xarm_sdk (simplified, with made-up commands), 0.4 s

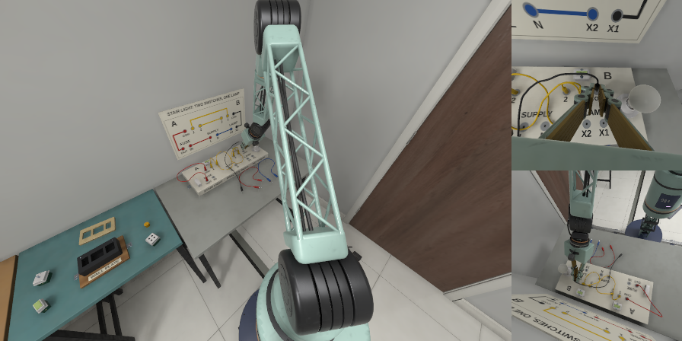R 871 -442 899, 61 -8 -79, -14 -99 -1, 11. Base. Camera 43 157 1631, 55 -47 -69, -65 -76 0
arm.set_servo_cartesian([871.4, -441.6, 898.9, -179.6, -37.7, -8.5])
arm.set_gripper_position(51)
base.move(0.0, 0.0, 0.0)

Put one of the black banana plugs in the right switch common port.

arm.set_servo_cartesian([872.4, -442.5, 891.1, -179.4, -38.4, -8.7])
arm.set_gripper_position(2)
base.move(0.0, -0.1, 0.0)
